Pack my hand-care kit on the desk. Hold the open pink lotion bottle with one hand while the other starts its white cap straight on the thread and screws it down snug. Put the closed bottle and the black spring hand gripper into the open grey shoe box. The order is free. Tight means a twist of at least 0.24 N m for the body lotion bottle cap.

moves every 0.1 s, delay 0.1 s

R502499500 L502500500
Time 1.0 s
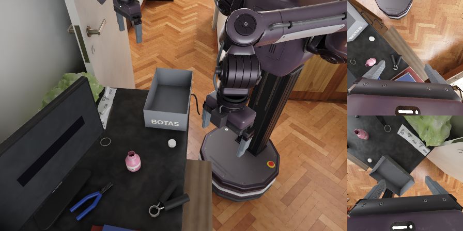C547 R459614462500600500436500577110e511545518 L532625346500600500564500423110e604551374

R502499501
R501499503
R499497505499498500500 L501499501
R498496508498497501500
R497495512497497501500
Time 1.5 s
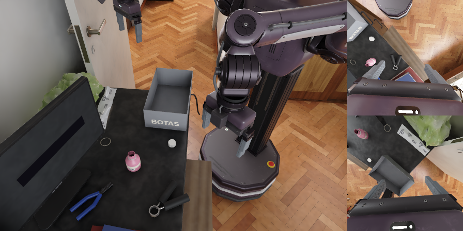C547 R458613464500600498434501575110e511545520 L532625346500600500564500423110e604551374

R497494516497496501500
R496493518496494501500
R496492520495493501500
R496493523495492501500
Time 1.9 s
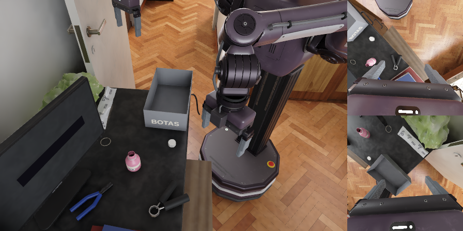C547 R456611470499600493429504570110e512546529 L532625346500600500564500423110e604551374

R496495524494490501500e506502519
R497496525493489501500
R498497526492488502500
R500500526491487502500
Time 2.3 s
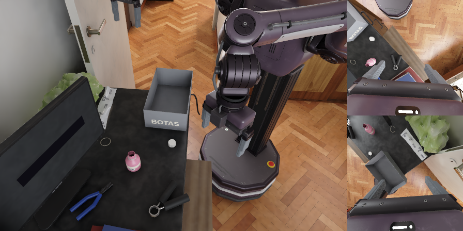C547 R454609482499598481417510556110e516549540 L532625346500600500564500423110e604551374

R501503525491487502500
R501506524490486503500e506515526
R503508521489485503500
R506511516488483504500
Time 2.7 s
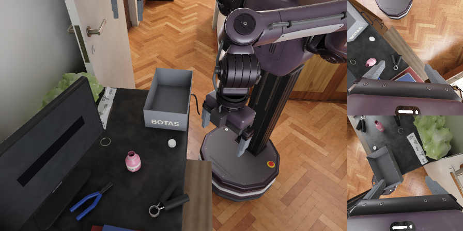C547 R454612493501594465407514534110e519556554 L532625346500600500564500423110e604551374

R507515510487481505500
R509517504486479505500 L502500500
R511519496485478506500
R513519488484476508500
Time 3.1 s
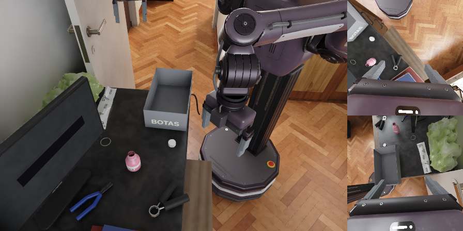C547 R457619495508585447401510501110e519571565 L532625346500600500564500423110e604551374

R515518481483475510500
R516518476484476510500e492536506
R517519471485478508500e488536501
R518519468486480507500e485536494
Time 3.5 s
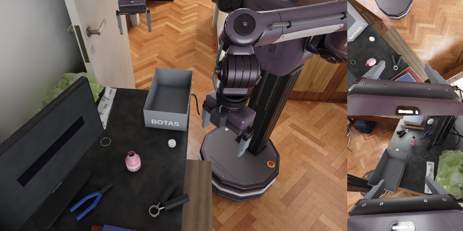C547 R462627486518573434405494468110e516587568 L532625346500600500564500423110e604551374

R521516463487480508500e483535490
R524513457487478509500e481533485
R527509453487477510500e479531479
R530505451487476511500e477526475
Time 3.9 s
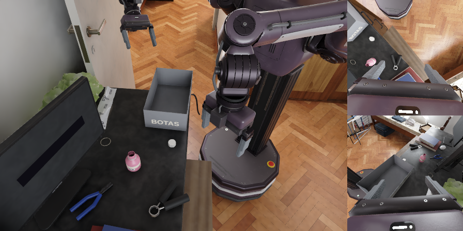C547 R472634466534561428425471440110e509600562 L532625346500600500564500423110e604551374

R533501450488475513500e476519471
R536498451489474514500e475511467
R539496453489473515500e475506464
R540494456489473516500e478501463
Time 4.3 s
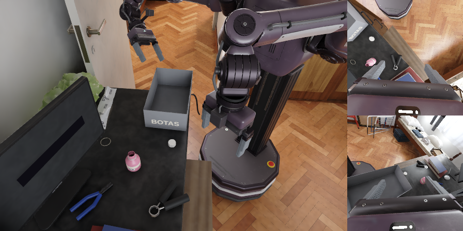C547 R485634447548557434456450425110e499606549 L532625346500600500564500423110e604551374

R540494460490473517500e478495461
R541494465492473517500e482488460
R540495470493474518500e483484461
R537497475493474519500e488479463
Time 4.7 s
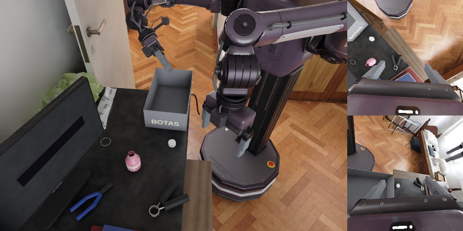C547 R502632430558563448504434425110e491601533 L532625346500600500564500423110e604551374

R534499480494475519500e491476465
R530500485496475518500e494472464
R526502489497476518500e498468466
R521503492498478519500e501468470
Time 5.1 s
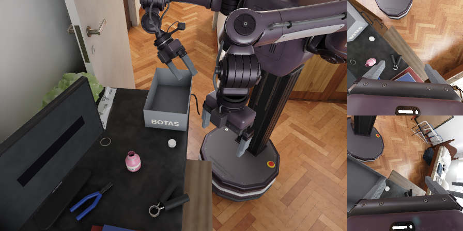C547 R516633421556576466549437441110e488589518 L532625346500600500564500423110e604551374

R516504496499479519500e504468473
R512505499500480518500e506468477
R507504501500482517500e509469478
R502504502501483516500e510471481
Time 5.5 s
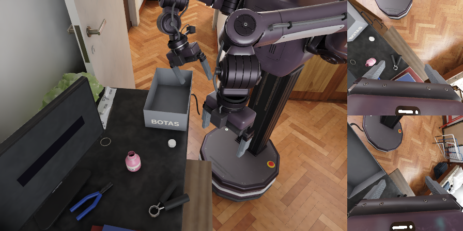C547 R522635420541589480581455462110e491575508 L532625346500600500564500423110e604551374

R499504504502485515500e512472482
R496503505503486514500e513473484
R494502506503488513500e514475486
R493500506503489512500e513478489
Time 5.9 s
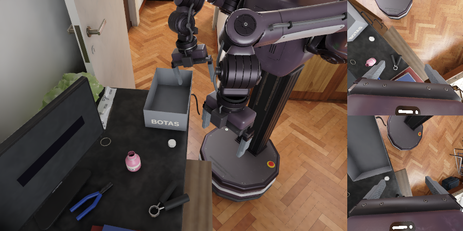C547 R520637421521597492596478483110e497563502 L532625346500600500564500423110e604551374

R492499506503491511500e513480490
R491499506502492510500e512483491
R492499505502493509500e511486493
R493499505502495507500e510488493
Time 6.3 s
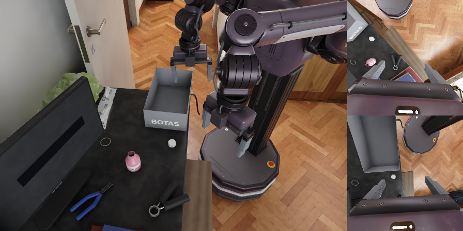C547 R516637423508600497599492495110e502555500 L533625346500600500564500423110e604551374

R495498504502496505500e508491494
R496498503502497504500e506494495
R497499503501498503500e504496496
hold
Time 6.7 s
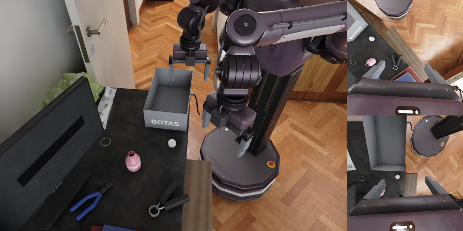C547 R514636425500600500600500500110e505552498 L533625346500600500564500423110e604551374

hold
hold
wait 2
R502499501
hold
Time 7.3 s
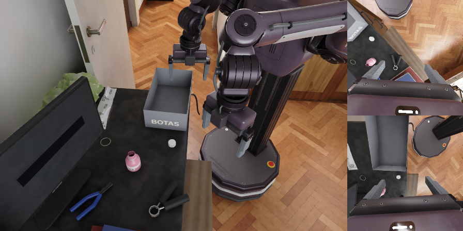C547 R514636425500600500600500501110e505551498 L532625346500600500564500423110e604551374

R501499502
hold
R501499501
R501499500500500500460 L501500501500501500468
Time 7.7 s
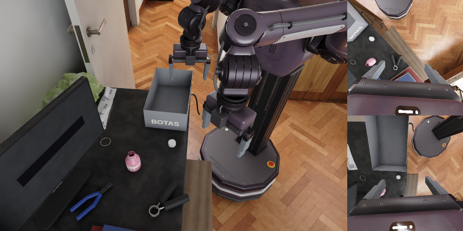C547 R514636425500600500600500501110e505551499 L532625346500600500564500423110e604551374

R500502499500500500460 L498502501500505502500
R499505498500499500460e503499494 L495506502500512504500
R498509496500498500500e502499492 L490511502500522507500
R498511494500497501460 L485515502499530510500
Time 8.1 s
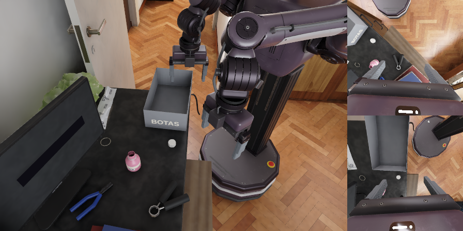C547 R513638424500600500600500502087e505551497 L530628347495600501548503412095e606552371

R496516492500497500460 L482517503498535512500e508515483
R495520490500496500500 L481518503497537512500e507523480
R493523489500495500500 L480519503495538513500e507525480
R493525488499495500500 L480518503493538514500e507520484
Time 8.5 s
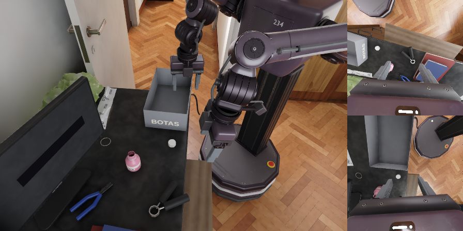C547 R510648418500600501600500509053e504555491 L520637347475597504487501401078e611560363

R493526487499495500500 L481517503491537514500
R492526488500495501500 L481517503489536514500
R493526488500495500500 L481518503487536514500e502517490
R493526487499495500500 L480518503486535514500
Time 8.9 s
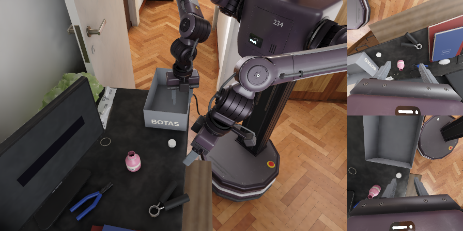C547 R507659413500600501599500516047e503560483 L512644348461592506443481420078e614566359

R492526486499495500500 L480517503485534515500e500519491
R492526487500495500500 L481517504483534515500e500520491
R493526487500494500500 L481517503482533515500e498520493
R493526488499494501500 L481517503480532515500e496521494
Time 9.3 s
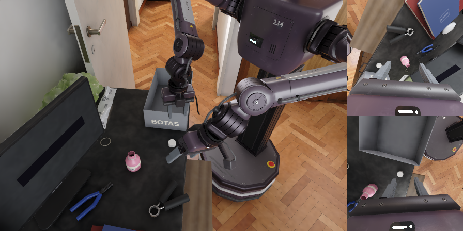C547 R504671407501600501597499524047e504567475 L503652349445583509420451465078e615573355

R493524489499495501500 L481517503479531515500e496522494
R493521490499496500500e500520485 L481516503478530516500e495523495
R495517492500497500500e499522488 L481516503476528516500e494523496
R496514494500497500500e498521490 L481517503475527516500e492525498
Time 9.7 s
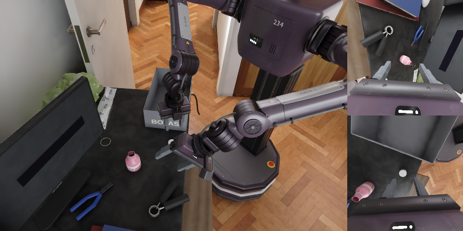C547 R501680402500600500595500530047e504575469 L494660350431572511431431520078e614583353

R497510495e499516493 L481516504473527517500
R498507498499499500500e501509494 L481517504472525517500e489525500
R500503500e502504495 L481516504471523517500e487526501
R500500501e502502496 L482516503471522517500e486529502
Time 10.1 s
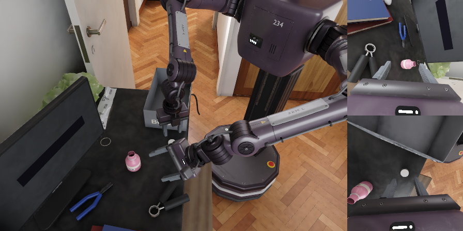C547 R500684400500600500595500533047e503579467 L486668351419558512465437569078e610592352

R500499501500500500500e501503497 L482516503469521517500e485530505
L482516503468519517500e483532507
L482515503469517516500e483532509
L484514503471515515500e483532511
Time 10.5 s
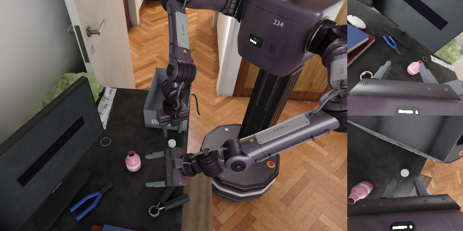C547 R500684400500600500595500533047e503579467 L476676351410541514505478597078e604605355

L488510503477511512500e485526511
L493506503484507509500
L497502502491503505500
hold
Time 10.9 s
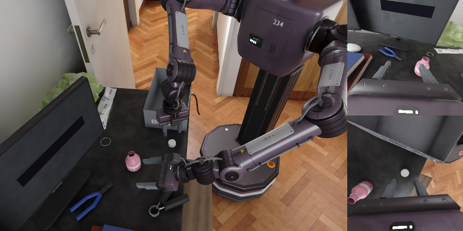C547 R500684400500600500595500533047e503579467 L473679352407534515516500599078e600612358

L500499501
hold
R501500501
R501505501
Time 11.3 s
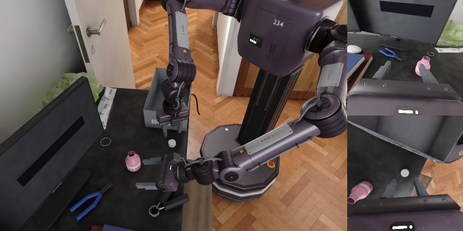C547 R500684400500600500595500533047e503579467 L473679352407534515515500599078e600612358

R500511501
R500521501
R501528500
R501529501e498528495
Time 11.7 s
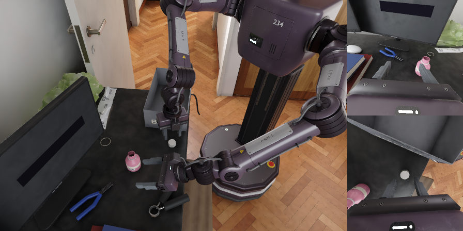C547 R500693400500600500595500532047e503584465 L473679352407534515515500599078e600612358

R501525501
R500520502
R500513501
R501507501
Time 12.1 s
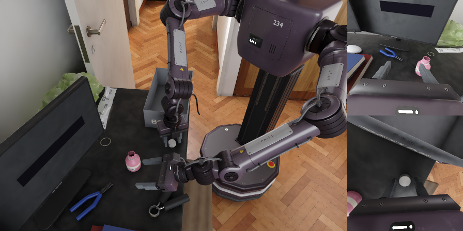C547 R500702400500600500595500532047e503592464 L473679352407534514515500599078e600612358

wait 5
R500499502
hold
hold
R500499501
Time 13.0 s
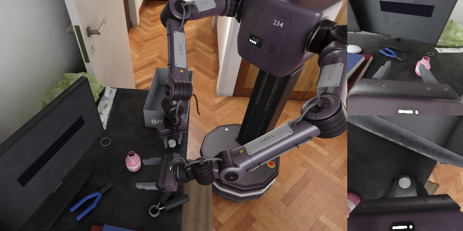C547 R499703400500600500595500533047e503593464 L473679352407534515515500599078e600612358

hold
R500499501500500500476
hold
hold
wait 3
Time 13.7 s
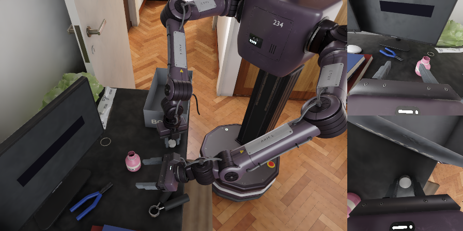C547 R499703400500600500595500533031e503593464 L473679352407534515515500599078e600612358

R501498502
R501490502 L500501505500498500500
R499479501500499500490 L499504509500496500500
R493467504500492500500 L498508516500494500500
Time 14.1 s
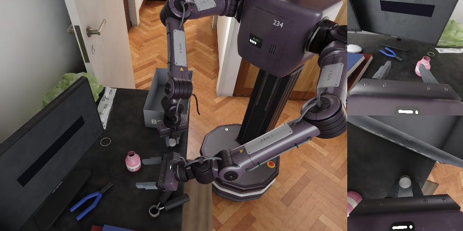C547 R499698400500600500594500533031e503590465 L473680353407534512513500599078e600613358

R485459507500484500500 L497511521500492500500
R477456509500478500500e497477512 L497513525500491500500
R474457510500474500500e498480511 L496514525499490500500
R473458510500473500500e500480510 L496515525499489500500
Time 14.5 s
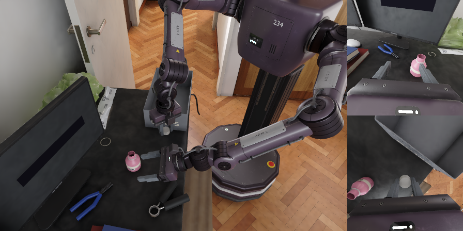C547 R490680403500600500579500561031e501578471 L471686363406534499499500600078e597616360

R472459510500472500500e501483508 L496515525500489500500
R474460510500473500500 L494515524500490500500
R476462509500475500500 L491515521500491500500
R481471507501480500500 L486513513500493500500
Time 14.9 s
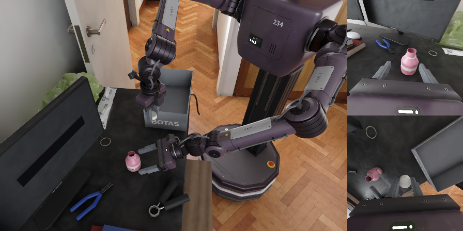C547 R477661407500600499546500589031e502569476 L467694374408534484483500598078e592623366

R488481505501487500500 L482510504
R495490503500493501500 L483507499500499500500
R499496501 L487505498
L492501499
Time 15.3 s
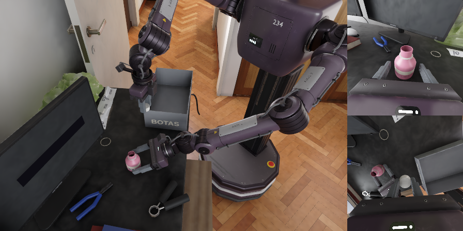C547 R475657408500600500538500593031e504566476 L460697373408534482481500598078e586628374

hold
hold
L502499500
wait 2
L502499501
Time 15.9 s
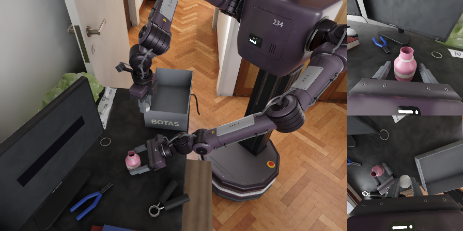C547 R475658408500600500538500593031e504566476 L459697373408534482481500598078e585628375

R502500501 L502498501
hold
L502498500
hold
hold
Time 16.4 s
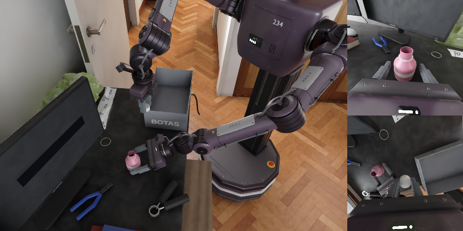C547 R475658408500600500538500593031e503566476 L460697373408535482481500598078e585628374

L501499500500500500466
hold
hold
hold
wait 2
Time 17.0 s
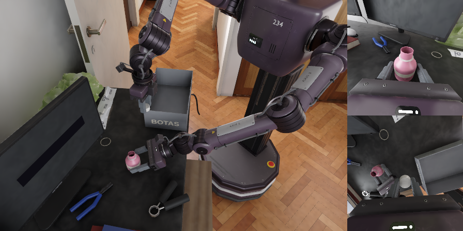C547 R475658408500600500538500593031e503566476 L460697373408535482481500598053e585628374

hold
hold
L501496501
L501491501
L504484503
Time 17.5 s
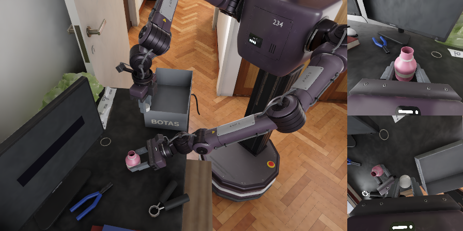C547 R475658408500600500538500593031e503566476 L460695373408535482481500598052e586627374

L512481509500501501500
R503500498 L520481517500502501500
R505502491 L527484523500503501500e513486483
R507506483 L528488525500503500500
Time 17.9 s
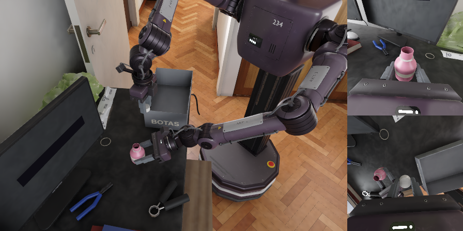C547 R476659405500600500538500593031e504567474 L469688381407534485484500599052e591621366

R508509475 L526491523500503500500
R510511471 L521492519
R511512470 L516495514500502500500
R509513475 L510496509
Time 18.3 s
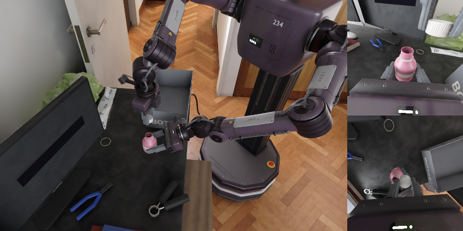C547 R480664392500600500538500593031e510573462 L477686388407535488487500599052e596618362

R506514485
R503512495 L501498502
R501506501
hold
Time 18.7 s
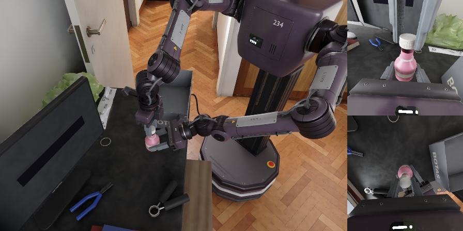C547 R481668389500600500538500593031e512578458 L478686389407535488487500599052e596617361

L501499501
L501499501500500501500
hold
hold
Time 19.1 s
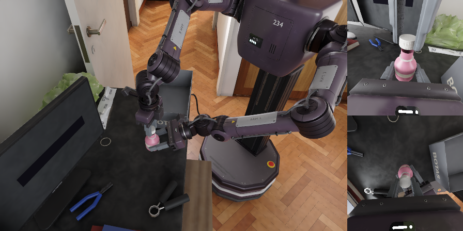C547 R481668389500600500538500593031e512577458 L478686389407534488487500599052e596618361

hold
hold
hold
R501499502
L500498501
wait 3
R502501503
